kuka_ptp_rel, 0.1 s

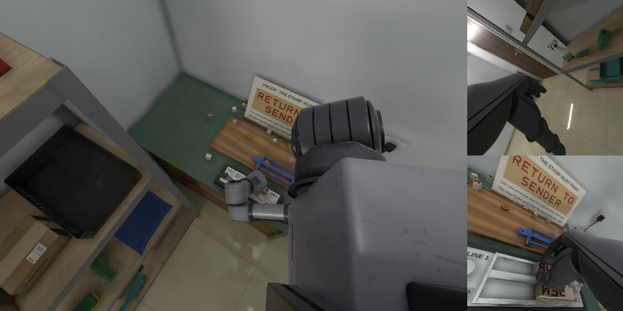R joints -30 -6 96 -35 -94 139, 117 -335 857, -1 -5 -100, -69 -72 4, 6, tips 15 32 124, 22 61 125, 5 45 62, -12 43 56, -28 40 51. L joints -34 4 123 146 57 -149, 277 281 932, -1 34 -94, -92 -37 -12, 96, tips 15 12 123, 26 -105 124, 5 -106 125, -16 -106 122, -40 -102 103. Torso joints 661. Base. Head -83 66. Camera 167 -59 1751, 5 -40 -91, -99 -12 0

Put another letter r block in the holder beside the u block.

R: PTP_REL {A1 -0.04, A2 0.04, A3 0.07, A4 0.04, A5 -0.02, A6 -0.02}
R: GRIP(6.7)
